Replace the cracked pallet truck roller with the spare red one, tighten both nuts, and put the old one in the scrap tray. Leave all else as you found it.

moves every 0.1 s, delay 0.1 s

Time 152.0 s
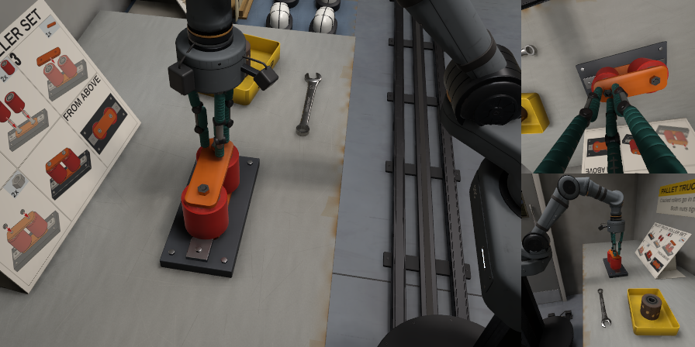C547 R486659414499600500552500415024e545572414

R500500500501443500500
R500500499500443500500
R500501500500443500500
R500501501500444500500
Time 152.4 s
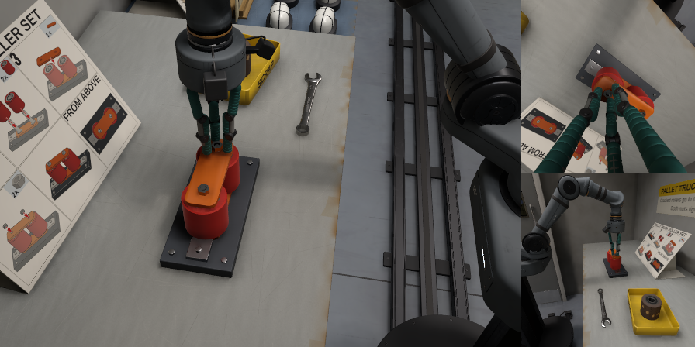C547 R486659414500600500599500486024e544572414

R500500500500444500500
R500500500500443500500
R500500500500456501486
R500500500500480501500
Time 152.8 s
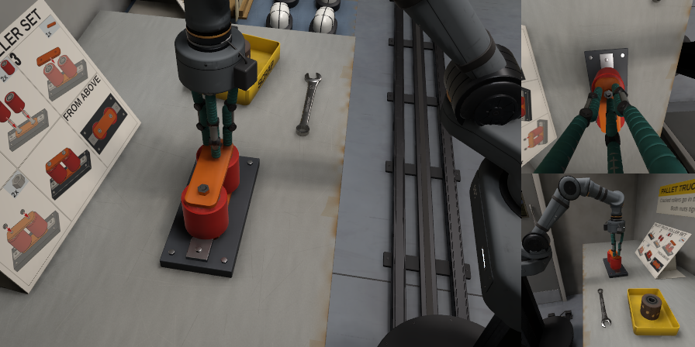C547 R486659414500600499580500560022e544572414

R500500500
R499500500501500500500
hold
R499500501500500500493
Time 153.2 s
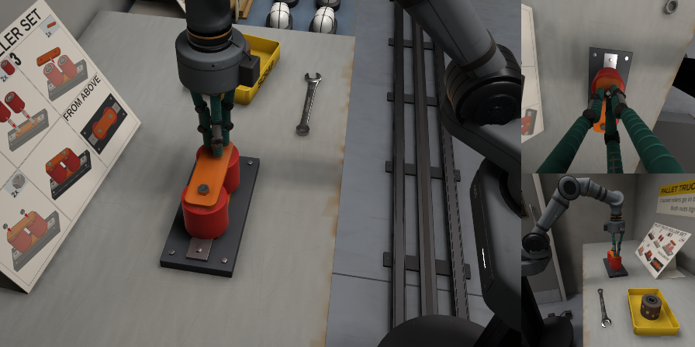C547 R486659414500600500577500564016e544572414

R499500501500500500504
hold
hold
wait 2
R499500501500525500500e501503502
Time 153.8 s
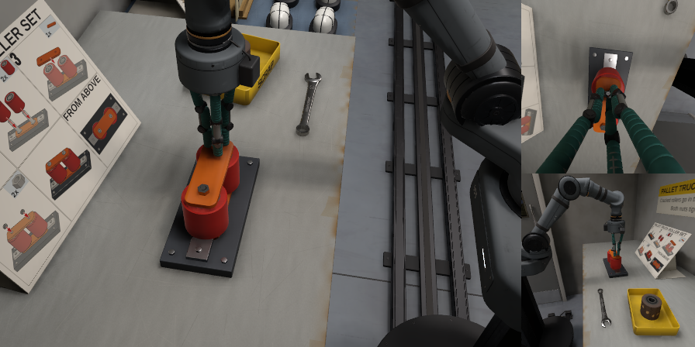C547 R486659414500600500577500564016e544572414

R499500501500550500500
R499500501500558500500
R499500501500558500500
R499500501500559500500
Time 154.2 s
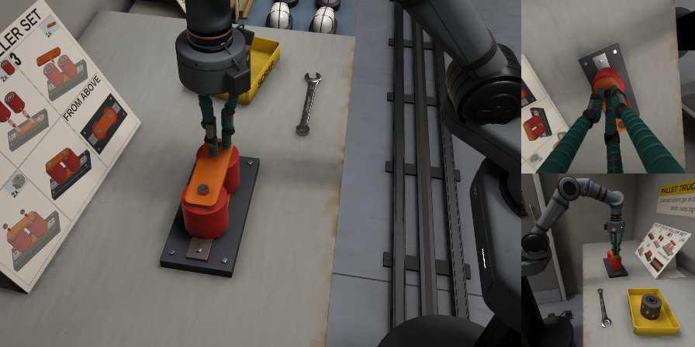C547 R486659414500600500599500488016e545572414

R499500501500559500500
R499500501499559500500
R499500501499558500500e500501502
R499500501500558500500
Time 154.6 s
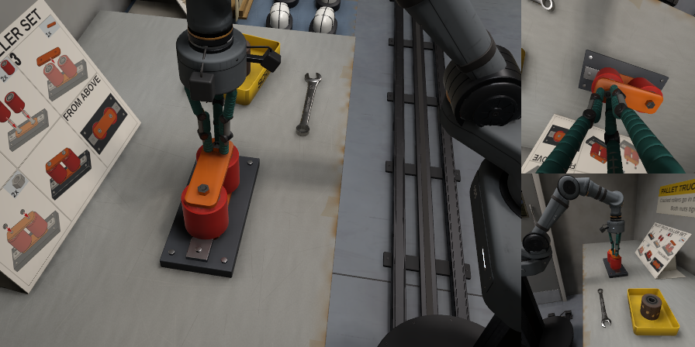C547 R486660414500600500562500421016e545572414

R499500501500559500500
R499500501500559500500
R499500501500559500500
R499500501500559500500
